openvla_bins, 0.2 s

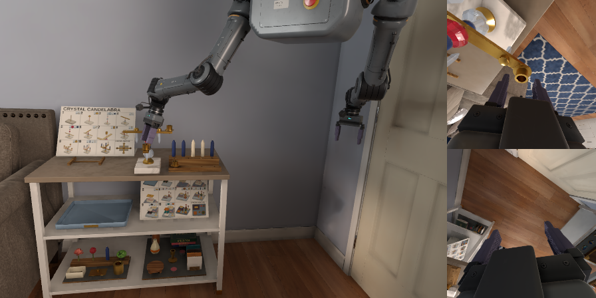R 605 -44 1431, -5 97 24, 77 19 -61, 94. L -351 -43 1348, -31 95 6, 60 25 -76, 51. Base. Camera 1225, 5 -97 -24

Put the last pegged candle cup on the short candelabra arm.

128 128 128 128 128 128 255 144 114 138 131 151 145 140 128 128 128
